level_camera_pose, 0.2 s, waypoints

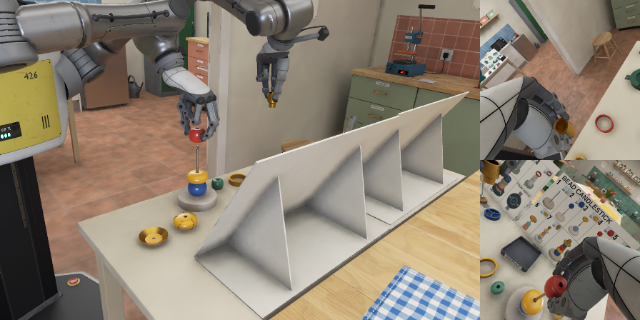R -83 287 804, 0 100 0, 86 0 -51, 33, tips 14 24 134, 26 73 135, 6 73 136, -11 46 60. L 98 224 953, 1 100 0, 27 0 -96, 20, tips 15 -28 134, 27 -64 136, 7 -65 135, -11 -47 60. Base. Camera 473, 2 40 92, 100 -5 0
R479572451500600500586500449033t500500500i500500500m500500500r500500500 L525556488501600500527500404020t500500500i500500500m500500500r500500500 B500500500

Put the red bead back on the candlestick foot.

R480572451500600500586500449018t501510498i499496499m500495498 L525556488501600500527500404005t494486496i498508497m500505497r500501500
